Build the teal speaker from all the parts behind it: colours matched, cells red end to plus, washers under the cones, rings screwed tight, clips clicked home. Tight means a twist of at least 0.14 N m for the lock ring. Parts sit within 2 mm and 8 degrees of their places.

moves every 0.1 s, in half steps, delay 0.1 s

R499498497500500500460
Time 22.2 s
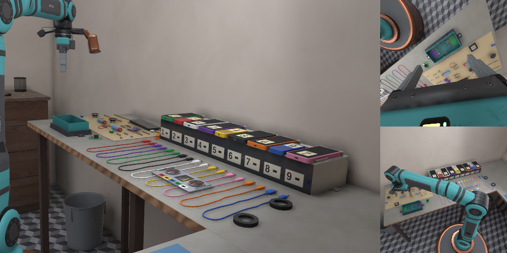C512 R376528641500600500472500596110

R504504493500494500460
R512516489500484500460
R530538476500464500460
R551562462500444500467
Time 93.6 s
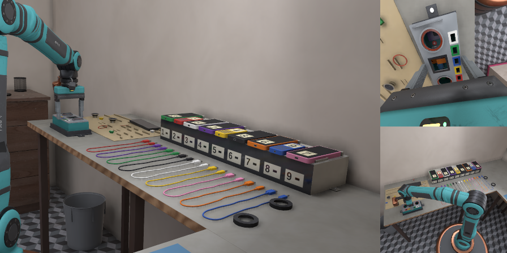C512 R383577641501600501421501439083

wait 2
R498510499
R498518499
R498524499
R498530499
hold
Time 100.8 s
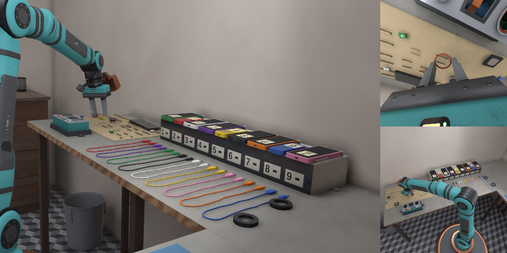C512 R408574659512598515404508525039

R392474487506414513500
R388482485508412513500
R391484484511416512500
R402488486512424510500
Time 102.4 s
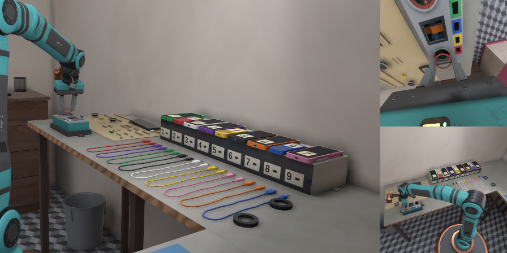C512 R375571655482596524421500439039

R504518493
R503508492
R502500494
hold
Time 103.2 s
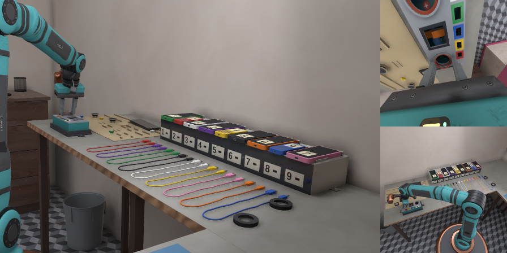C512 R376574654482596524421500439039

hold
hold
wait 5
R503484499
R509472501498500499500
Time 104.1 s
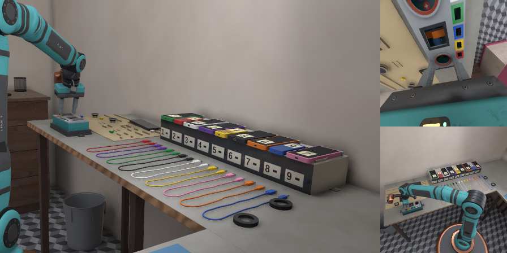C512 R376574654482596523421500439045

R534468510492500495500
R563478520486498489505
R600498534479498484500
R622512539475500479500
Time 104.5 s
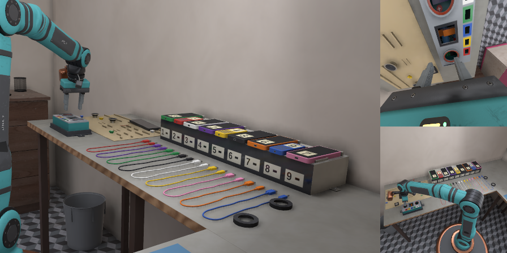C512 R383570657486597518421500438050

R636520543470500476500
R641522544470500473500
R643522545469500475500
R639522543470500476500
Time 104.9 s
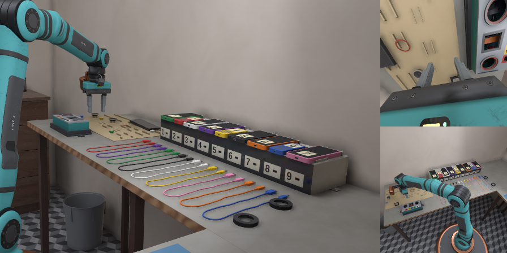C512 R408574665500600500421500438050

R625520539474500478500
R604520532479500481500
R568522520485500486500
R538526511
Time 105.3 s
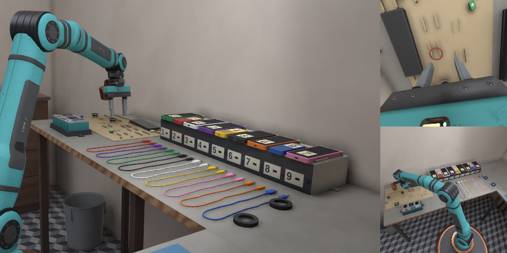C512 R429578672512598485421500438050

R512518503
R503508499499498497500
hold
hold
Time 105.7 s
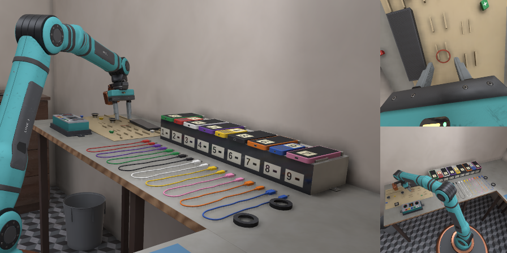C512 R433581674515597483421501438050

hold
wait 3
R501508496499502502500
R503520492496502502500
R504532491
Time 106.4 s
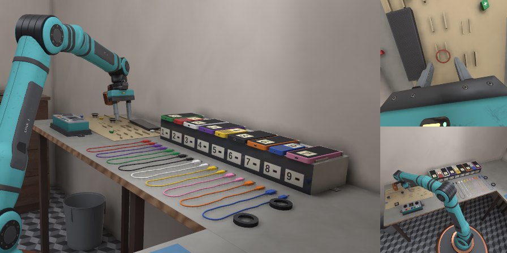C512 R433582673514597482421500438050

R504532491497500501500
R502522494
R501512496
hold
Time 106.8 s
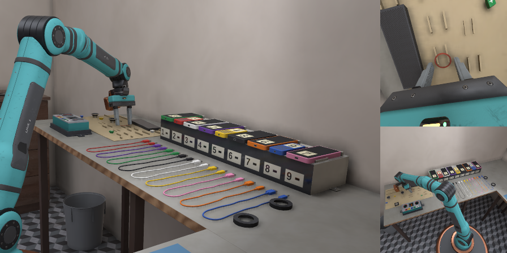C512 R433588672514597480421499438050

hold
hold
R499496497500500500485
hold
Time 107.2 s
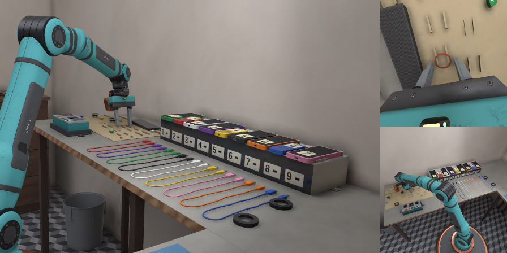C512 R433588672514597480421499438050

hold
hold
hold
hold
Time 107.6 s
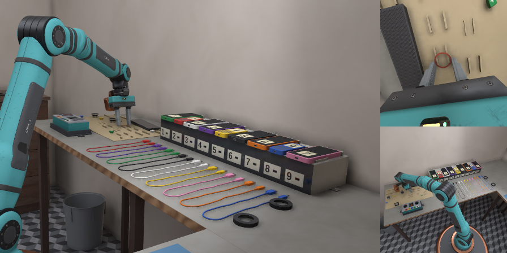C512 R433588672514597480421498438039

R498484496
R491468492502500501500
R473454475508500505500
R451448454513500509500
R446456448515500510500
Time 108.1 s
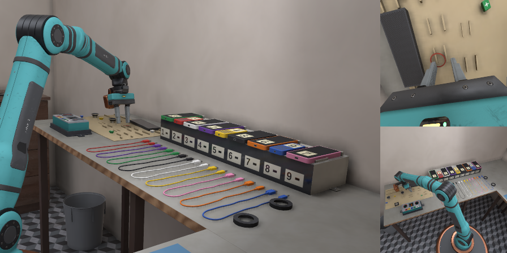C512 R432584671513597481421498438035

R464474464510500507500
R485492486
hold
hold
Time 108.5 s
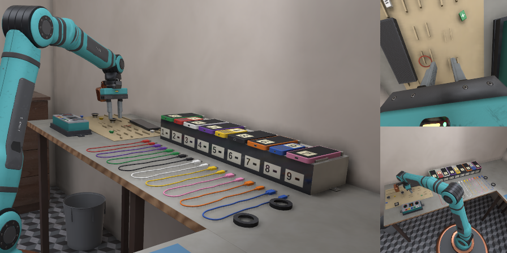C512 R425579664508599488421499438035

hold
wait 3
R502484501503504499500
R507474504506512499515
R521476519513530494500
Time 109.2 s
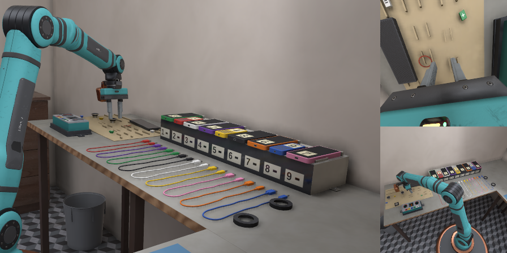C512 R425579664508599488421499438035

R535490530522548493500
R545502541527562491500
R548508541529566495500
R535516530524550496500
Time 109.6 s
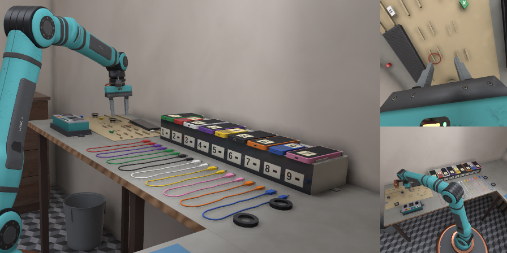C512 R431577669510599497408508461050

R520524518516530498500
R506520506
R502510501
hold
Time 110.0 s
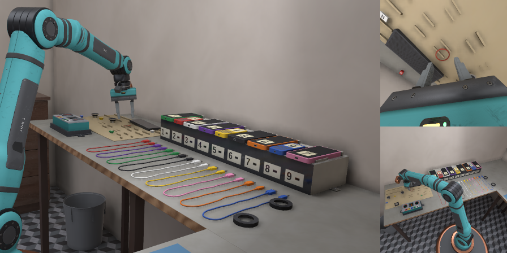C512 R435580674511599505402512485050

hold
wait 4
R501510498
R502524497500502500500
R504534498
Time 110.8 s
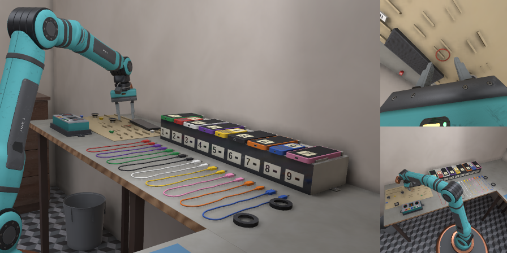C512 R436581674511599506402512485050

R503532499
R503522499
R501512498
hold
